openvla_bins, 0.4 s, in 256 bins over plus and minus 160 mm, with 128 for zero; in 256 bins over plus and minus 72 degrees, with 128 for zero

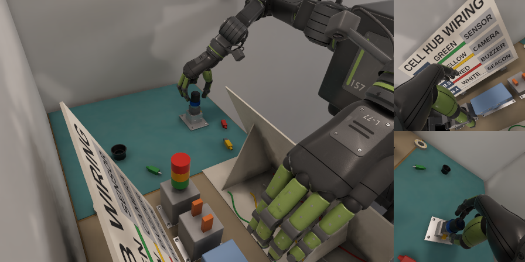R -4 -114 890, -6 77 63, -96 13 -25, 40, tips 15 19 125, 24 74 125, 7 74 126, -10 40 66, -21 39 59. L 117 88 321, -6 77 64, 86 -28 42, 96, tips 15 12 123, 21 -106 124, 4 -106 125, -13 -107 122, -28 -104 102. Base. Camera 588, 6 -77 -64

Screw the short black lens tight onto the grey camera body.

128 128 128 128 128 128 77 128 133 128 128 124 128 128 123 128 128 128 128 128 128 128 128 128 128 128 128 128 255 128 128 128 128 128 128 128 128 128 128 128 128 128 128 128 128 128 128
